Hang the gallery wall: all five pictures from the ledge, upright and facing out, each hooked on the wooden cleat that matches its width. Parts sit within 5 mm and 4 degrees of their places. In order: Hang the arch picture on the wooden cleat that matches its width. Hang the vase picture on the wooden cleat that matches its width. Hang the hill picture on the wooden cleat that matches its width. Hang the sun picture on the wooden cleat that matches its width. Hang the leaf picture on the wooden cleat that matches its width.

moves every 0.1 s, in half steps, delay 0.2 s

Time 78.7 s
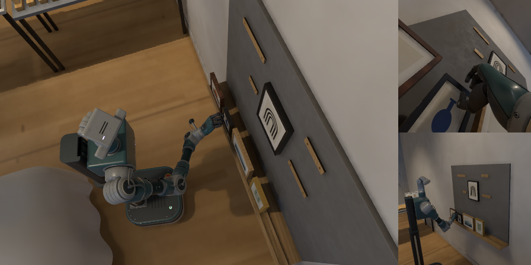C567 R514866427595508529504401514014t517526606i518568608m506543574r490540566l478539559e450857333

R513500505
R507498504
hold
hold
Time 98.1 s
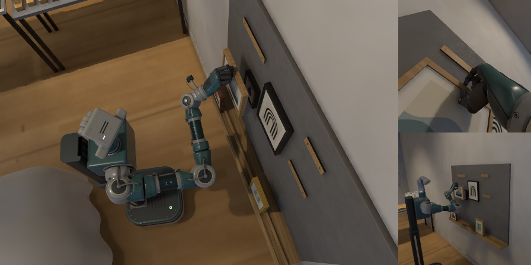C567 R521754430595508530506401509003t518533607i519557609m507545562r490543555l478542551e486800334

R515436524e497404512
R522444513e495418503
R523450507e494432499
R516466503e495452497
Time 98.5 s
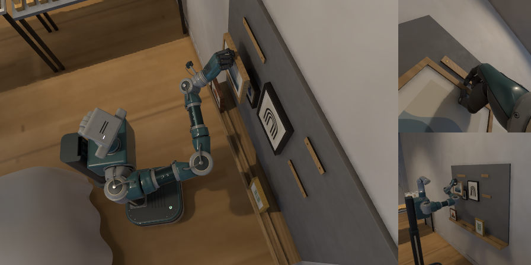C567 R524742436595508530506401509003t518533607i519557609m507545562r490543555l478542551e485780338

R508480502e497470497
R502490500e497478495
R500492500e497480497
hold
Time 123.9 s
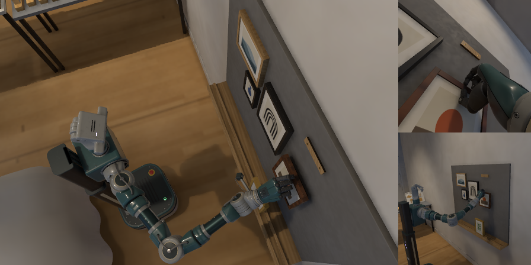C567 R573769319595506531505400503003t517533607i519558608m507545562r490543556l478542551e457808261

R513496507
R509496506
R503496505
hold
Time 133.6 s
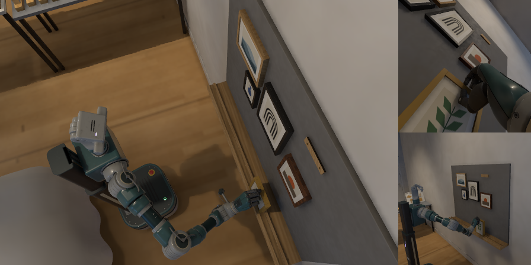C567 R554854322595509530505401514003t518533606i519558609m506543572r490540565l479540558e458823263

Rm500500497r500500497l500500498
Rm500500497r500500497l500500498
Rm500500497r500500497l501501498
hold
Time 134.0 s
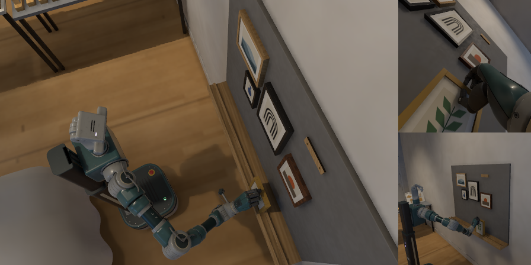C567 R554854322595509529505401514003t518533606i519558609m506544568r490540561l479540555e458823263

R498496502m500500497r500501497l500501498
R498486502
R498472502
R498454502502500498500m500501498r499501499l500501498
R498436502504500499500
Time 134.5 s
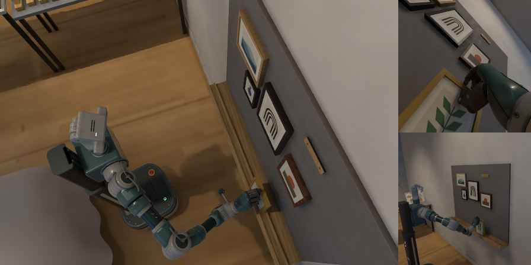C567 R554853322595509530505401514003t518533607i519558609m506544565r491540557l479541552e457822263

R500418502506500501500
R500400500506500501500m500501499r500502499
R500390498
R501384496
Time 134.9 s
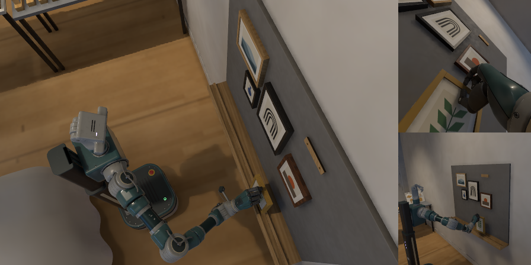C567 R554839323595509530506401511003t518533607i520557609m506545563r490541556l478542551e454816258

R499384496
R499384496
R499384496502500500500
R499384496
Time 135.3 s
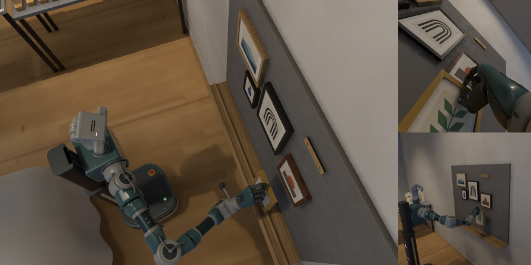C567 R555816322595509530506401510003t518533607i520557609m506545562r490543556l478542551e448808254

R497384495
R499384496
R499384496
R499384494
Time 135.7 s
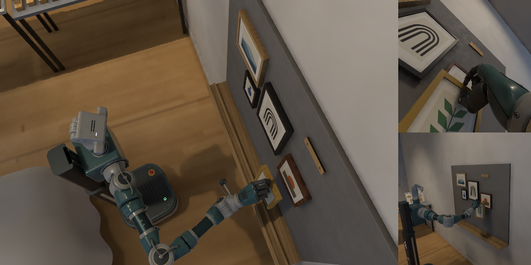C567 R556792321595509530506401509003t518533607i520557609m506545562r490543556l478542551e445805251

R497384493
R497384495
R499386496
R500392498500500500500
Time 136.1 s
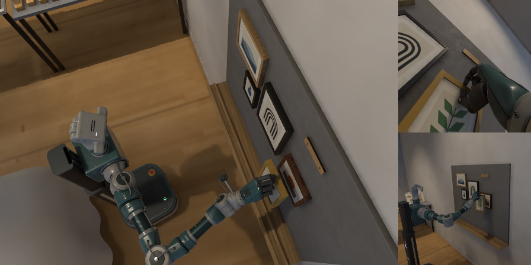C567 R556769319595509530506401510003t518533607i520557609m506545562r490543556l478542551e446804252

R502404498
R508416502
R517426506500502500500
R522436511
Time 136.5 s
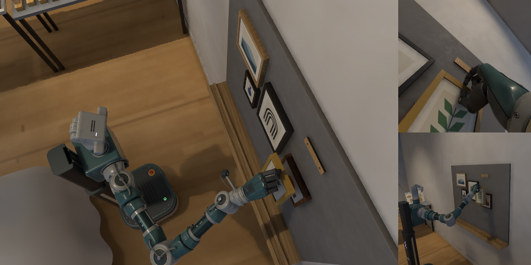C567 R558748319595509531506401510003t518533607i520557609m506545562r490543556l478542551e453804257

R524444513500500500500e528470531
R518458510
R507468504
R502484502
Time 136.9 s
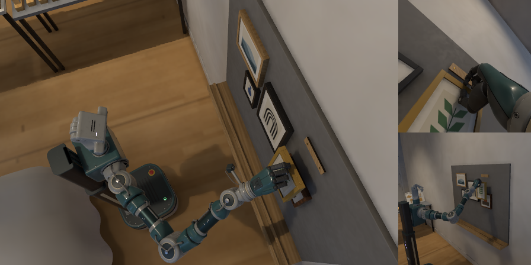C567 R563736321595509531506401510003t518533607i520557609m506545562r490543556l478542551e460799263

R500490502
R498494502
R496494501
hold
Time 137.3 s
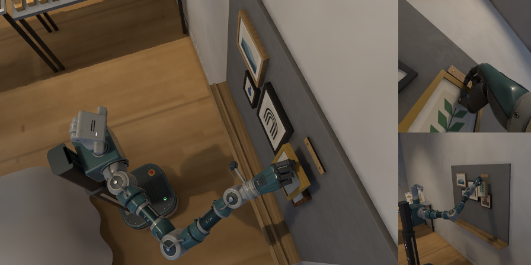C567 R565733321595509531506401509003t518533607i520557609m506545562r490543556l478542551e461798264

hold
Rt502509495i501490495
hold
hold
R494496501
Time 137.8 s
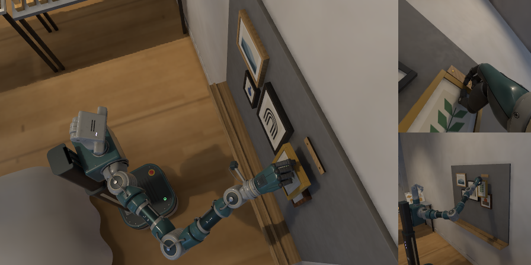C567 R564733321595508531506401509003t518533607i520557609m506545562r490543556l478542551e461798264

hold
hold
hold
R496488501
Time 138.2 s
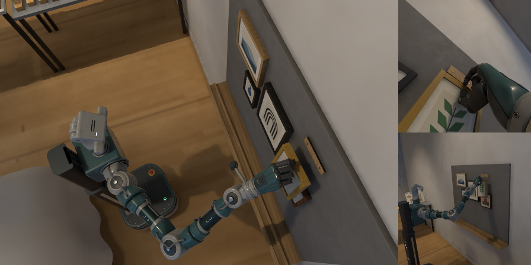C567 R564733321595508531506401509003t518533607i520557609m506545562r490543556l478542551e461798264

R498478502
R499460504502502500500
R503446505
R505432505502502498500
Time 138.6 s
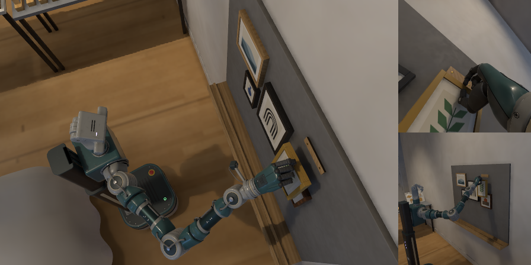C567 R565730321595508530506401509003t518533607i520557609m506545562r490543556l478542551e462796266

R505428505502502498500
R505432505504502499500
R503438503
R505456503
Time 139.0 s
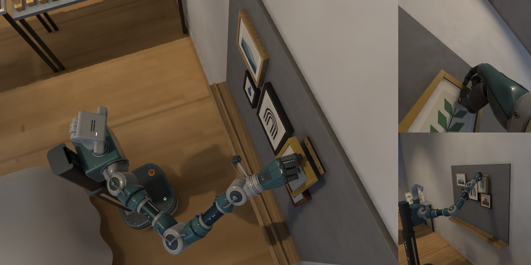C567 R567717322595507529505400507003t518533607i520557609m506545562r490543556l478542551e465787271

R507470504
R511484507
R513492507
R514496509
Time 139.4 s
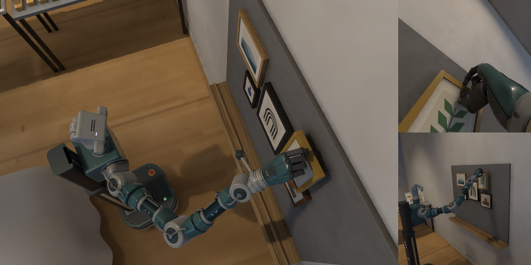C567 R569709322596507529505400506003t519533607i520557609m506545562r490543556l478542551e467781276

R515498507
R513496507
R511498507
hold
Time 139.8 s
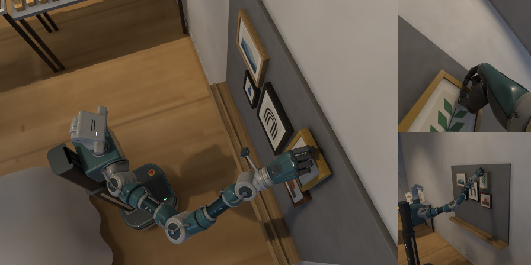C567 R573708324596507529505400506003t519533607i520557609m506545562r490543556l478542551e468780279

R497498503502502500500
hold
R497498503500500500500
hold
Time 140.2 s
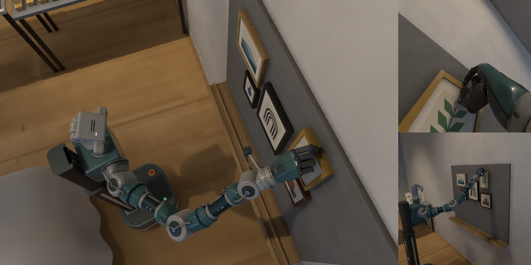C567 R574708324596506528505400505003t518533607i520557609m506545562r490543556l478542551e469780280

hold
R496498501
R492498498e493496494
Re493496494
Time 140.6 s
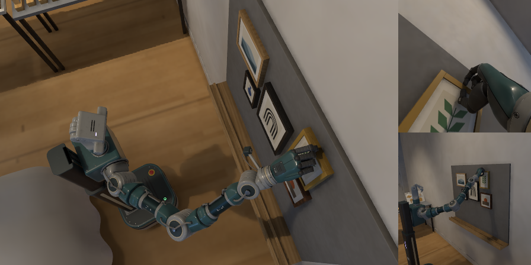C567 R574708324596506528505400505003t518533607i520557609m506545562r490543556l478542551e469780280

R495496497
R498496500
R500498500
hold
